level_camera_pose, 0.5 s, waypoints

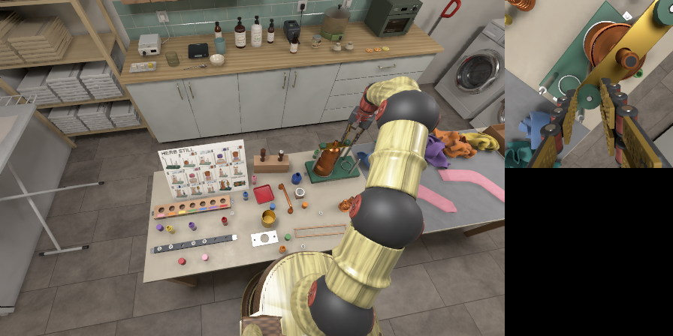R 470 812 671, 0 100 -1, -79 1 61, 27. Base. Camera 1895, 0 85 53, 100 0 0
R617703418500600499421501561027 B500500500

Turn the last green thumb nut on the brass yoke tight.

R617703418500600499515501599016
